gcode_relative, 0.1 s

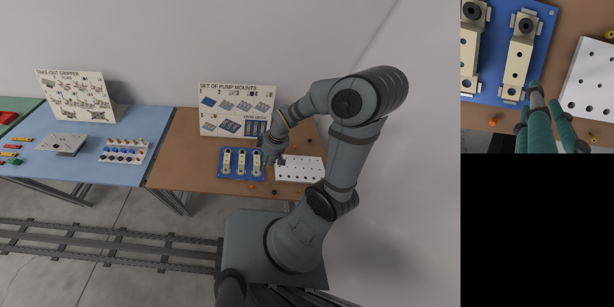R 408 30 933, 2 0 -100, 84 -55 1, 34. Base. Head 5 56. Camera 11 175 1586, 56 5 -83, 9 -100 0

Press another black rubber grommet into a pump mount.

G91 G1 X-18.2 Y-7.5 Z-5.1 A0.0 B0.0 C4.9 S33.7
